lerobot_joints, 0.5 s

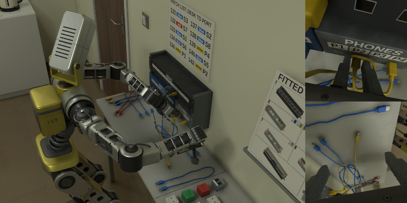R joints 102 80 -105 87 124 -83 -85, 413 -389 186, 2 53 -85, -100 3 0, 100. L joints 84 -10 -91 74 40 -84 -95, 533 -136 181, 70 -2 -71, -3 -100 -1, 21. Torso joints 376. Base. Camera -209 -1341 1245, 37 73 -57, 89 -45 0
{"right_j1.pos": 101.9, "right_j2.pos": 79.7, "right_j3.pos": -105.3, "right_j4.pos": 86.6, "right_j5.pos": 124.1, "right_j6.pos": -82.7, "right_j7.pos": -84.9, "right_grip.pos": 91, "left_j1.pos": 84.1, "left_j2.pos": -10.0, "left_j3.pos": -90.9, "left_j4.pos": 73.9, "left_j5.pos": 40.1, "left_j6.pos": -83.8, "left_j7.pos": -94.6, "left_grip.pos": 19, "t1.pos": 375.9, "forward.pos": 0.0, "left.pos": 0.0, "turn_left.pos": 0.0}

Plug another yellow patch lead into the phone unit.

{"right_j1.pos": 101.9, "right_j2.pos": 79.6, "right_j3.pos": -105.3, "right_j4.pos": 86.5, "right_j5.pos": 124.1, "right_j6.pos": -82.7, "right_j7.pos": -84.9, "right_grip.pos": 91, "left_j1.pos": 84.2, "left_j2.pos": -9.9, "left_j3.pos": -91.0, "left_j4.pos": 73.3, "left_j5.pos": 39.8, "left_j6.pos": -83.1, "left_j7.pos": -94.8, "left_grip.pos": 19, "t1.pos": 375.9, "forward.pos": 0.2, "left.pos": 0.0, "turn_left.pos": 0.0}
